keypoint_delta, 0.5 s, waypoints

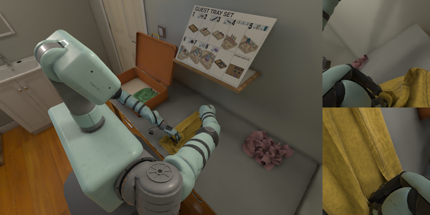R 257 816 630, 55 84 -2, -46 31 83, 0, tips 14 41 101, 19 46 105, 7 45 105. L 33 808 483, 26 92 -30, -89 35 30, 0, tips 14 -36 103, 18 -47 106, 2 -44 104. Base. Camera 836, -5 72 69, 100 7 0

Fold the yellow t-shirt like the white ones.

R501496499496504505496503505t501512493i497486493m497494495 L507499490496502506496504506t502482491i499515493m502505497 B500500500
